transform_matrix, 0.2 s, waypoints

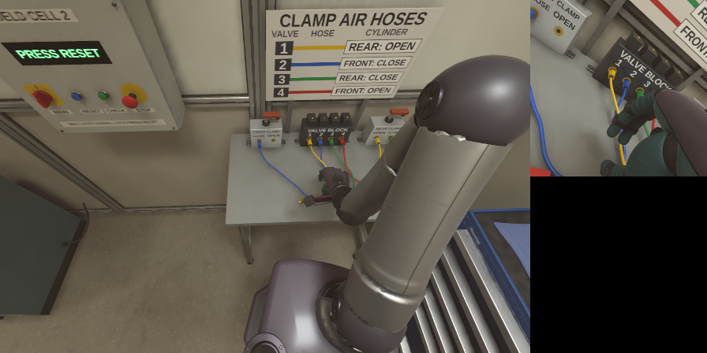R 443 72 87, 29 7 -95, 93 22 30, 24, tips 15 27 124, 24 66 125, 6 66 125, -10 40 66, -22 40 59. Base. Camera 9 171 761, 52 13 -84, 25 -97 0
matrix: -0.234 0.928 0.289 0.443 0.972 0.222 0.073 0.072 0.003 0.298 -0.954 0.087; gripper: 0.024; thumb: 0.015 0.027 0.124; index: 0.024 0.066 0.125; middle: 0.006 0.066 0.125; ring: -0.010 0.040 0.066; little: -0.022 0.040 0.059
base: 0.000 0.000 0.000

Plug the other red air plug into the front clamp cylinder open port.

matrix: -0.472 0.847 0.244 0.402 0.880 0.467 0.084 0.084 -0.043 0.254 -0.966 0.072; gripper: 0.025; index: 0.024 0.066 0.126; little: -0.021 0.040 0.059
